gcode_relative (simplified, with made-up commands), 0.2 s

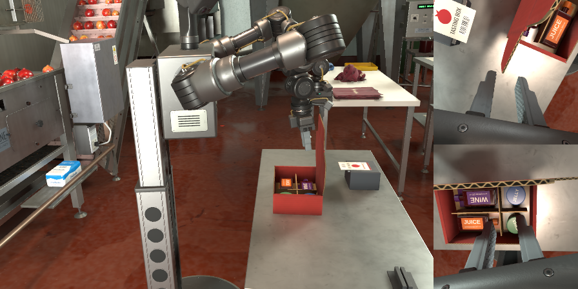R 433 -137 237, 16 7 -98, 2 -100 -7, 27. L 521 102 247, -2 -16 -99, -100 -1 2, 26. Base. Camera 148 -1401 705, -1 94 -34, 100 0 -4

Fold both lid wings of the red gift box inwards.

T1 G91 G1 X4.9 Y-28.3 Z10.3 A-1.5 B-0.1 C16.6 S27.2
T2 G91 G1 X1.5 Y-5.3 Z-5.3 A-0.4 B-1.1 C-5.8 S25.8
